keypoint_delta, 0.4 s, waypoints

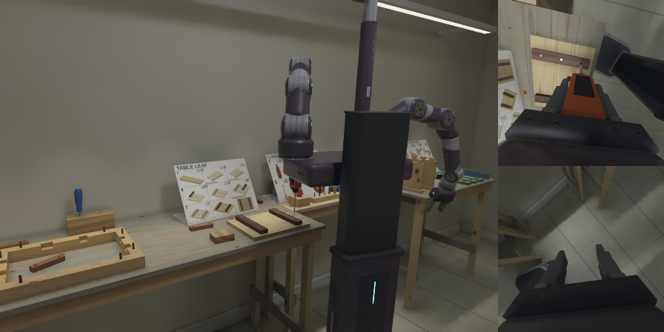R 921 518 1589, -4 88 47, 100 0 7, 55. L 222 365 1512, 1 100 1, 55 0 -83, 46. Base. Camera 1414, 0 20 98, 100 -2 0

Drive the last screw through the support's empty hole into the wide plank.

R500500500 L503509501495500509506500493 B500500500
